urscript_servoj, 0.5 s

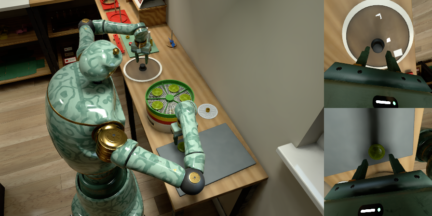R joints 84 45 -73 125 128 -126 31, 407 -170 67, 0 1 -100, -100 -2 0, 60. L joints 128 89 -120 116 -124 106 -132, 392 448 66, 0 0 -100, -81 59 0, 46. Torso joints 266. Base. Camera 78 -827 1107, 22 63 -75, 94 -33 0
servoj([1.4635, 0.7827, -1.2683, 2.1867, 2.2292, -2.1918, 0.5404]) # right
rq_move(115) # right
servoj([2.2336, 1.5514, -2.0871, 2.0259, -2.1655, 1.8492, -2.3121]) # left
rq_move(147) # left
set_torso([0.266])
set_base([0.000, 0.000, 0.0000])

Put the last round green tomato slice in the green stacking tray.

servoj([1.4121, 0.8049, -1.2656, 2.1851, 2.1621, -2.1618, 0.5191]) # right
set_base([0.000, 0.000, 0.0001])
